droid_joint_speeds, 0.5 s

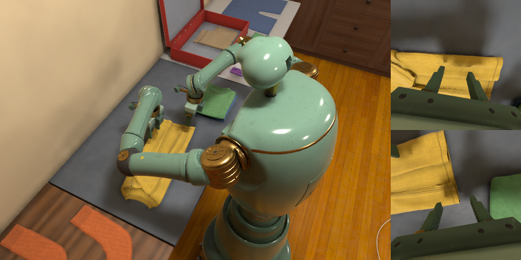R joints 90 23 -96 110 102 -94 94, 435 -36 850, 8 9 -99, 38 -93 -5, 60. L joints 76 27 -74 94 108 -121 -63, 511 122 846, 1 3 -100, 22 -98 -3, 50. Torso joints 268. Base. Camera -145 638 1862, 40 -49 -78, -76 -64 1

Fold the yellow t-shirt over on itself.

[-0.01, 0.01, 0.00, 0.00, -0.01, 0.01, 0.00, 0.45, 0.08, -0.54, -0.05, -0.68, -0.09, 0.04, -0.01, 0.50, 0.000, 0.000, 0.000, 0.000]
